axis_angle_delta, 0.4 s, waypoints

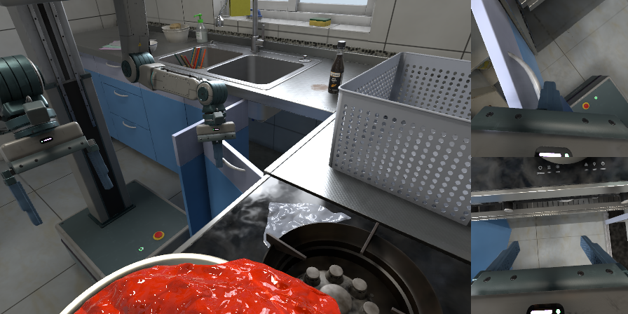R 550 -266 898, 43 -5 -90, 0 -100 5, 110. L 501 139 724, 27 -24 -93, -68 -73 0, 0. Camera 1012 -362 1222, -55 62 -56, 76 64 -4

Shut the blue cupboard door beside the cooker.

right position: 0.0 0.1 0.0; rotation: -0.34 0.92 -0.19 0.8
left position: 3.3 8.2 -0.6; rotation: -0.13 -0.40 0.91 17.2
